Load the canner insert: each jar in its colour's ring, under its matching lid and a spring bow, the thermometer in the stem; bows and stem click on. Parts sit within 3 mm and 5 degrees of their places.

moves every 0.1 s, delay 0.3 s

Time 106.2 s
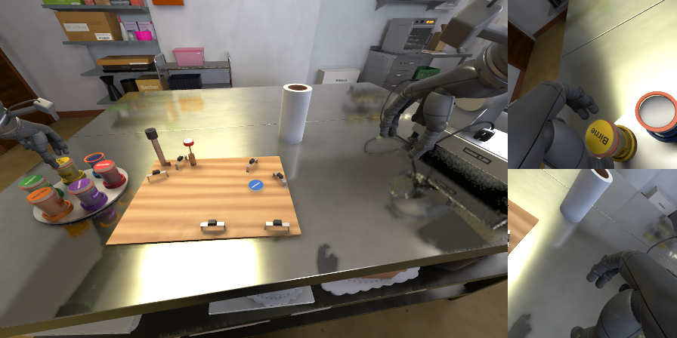C540 R569542323500600500501500600061t515509624i524585625m506584625r490540566l479539559e626532258 L354577361500600499546499411060t515491625i524416625m506415625r490459560l478460554e373545263 E500530

L558489495500512500500r500501503l500500502e499493498
L559490495500512500500
L559490496500511499500r500499501l500500501
L559491495499511499500r500499501
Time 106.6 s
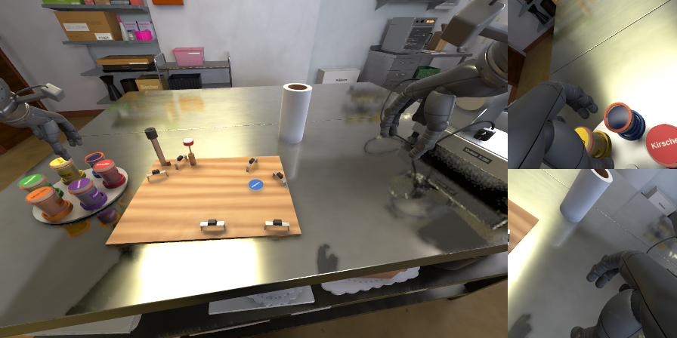C540 R569541322500600500501500600061t515509624i524585625m506584625r490540566l479539559e626531258 L374569359499600499533500406061t515491624i523415625m507415625r490461564l479461559e372541261 E500530

L559493495499512499500
L558495495500512499500e507493512
L559496496500512499500e508494512
L559497495500512500500e511493515
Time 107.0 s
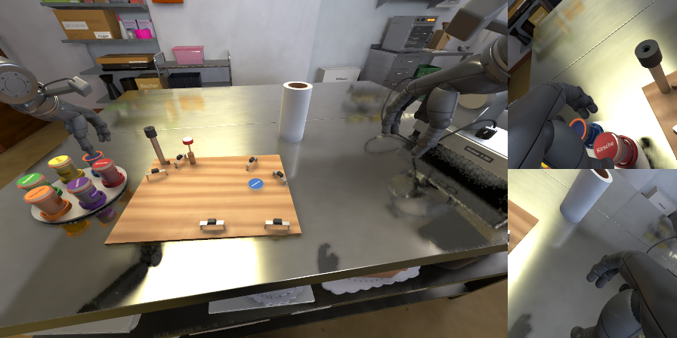C540 R569541322500600500501500600061t515509624i524585625m506584625r490540566l479539559e626531258 L398566357499600499517499402061t515491625i523415625m507415625r490460566l479461560e374540263 E500530

L559499495500512500500e513495518
L558499495500512499500e513494518
L558502495500511499500e516495519
L558505495500511500500e518496521
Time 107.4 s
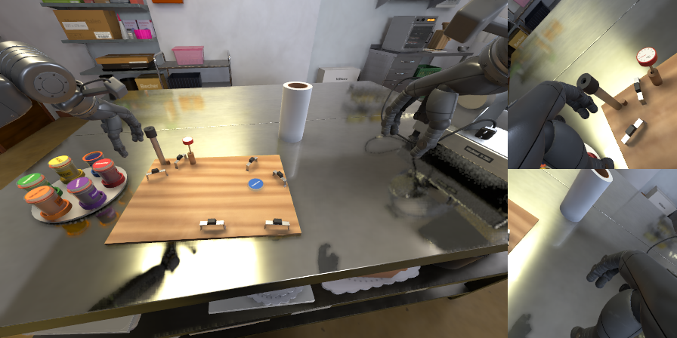C540 R569541322500600500501500600061t515509624i524585625m506584625r490540566l479539559e626531258 L422565355499600499501499400061t515491625i523415625m507415625r490460566l479461560e378537269 E500530

L557509495500511500500e519496521
L556514495500512499500
L555517495500511499500
L554520496500511499500
